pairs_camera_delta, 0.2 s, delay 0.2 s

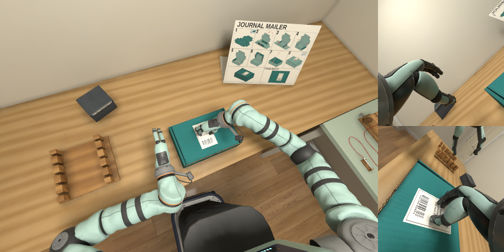R 72 32 735, -8 36 93, -100 1 -9, 30, tips 13 18 105, 17 60 106, 3 61 106. L -106 49 611, -28 -39 88, 16 88 45, 60, tips 13 -3 105, 18 -75 105, 3 -76 105. Base. Camera 774, 9 -37 -93

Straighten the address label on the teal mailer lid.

R: position x=-1 y=+3 z=+6 rotation rx=-0.1 ry=+0.0 rz=-0.1 grip=-1 thumb thumb_x=+0 thumb_y=+0 thumb_z=+0 index index_x=+0 index_y=+0 index_z=+0 middle middle_x=+0 middle_y=+0 middle_z=+0 | L: position x=-33 y=-6 z=-6 rotation rx=-1.3 ry=+0.4 rz=+0.2 grip=-1 thumb thumb_x=+0 thumb_y=+0 thumb_z=+0 index index_x=+0 index_y=+0 index_z=+0 middle middle_x=+0 middle_y=+0 middle_z=+0 | base forward=+0 left=+0 turn_left=+0.0
